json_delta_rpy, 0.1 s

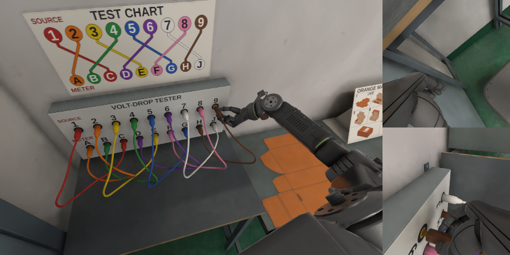R 562 -376 1080, 73 68 5, -2 9 -100, 13, tips 12 27 104, 20 52 105, 5 54 105, -8 36 47, -19 36 42. L 123 222 793, -34 7 -94, -94 4 34, 81, tips 13 10 103, 18 -89 104, 3 -90 105, -11 -90 102, -24 -88 86. Base. Head -26 47. Camera 121 -36 1574, 61 -30 -73, -43 -90 0

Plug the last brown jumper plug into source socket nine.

{"right": {"grip": 0.00, "index": {"index_x": -0.6, "index_y": -1.1, "index_z": -0.8}}}
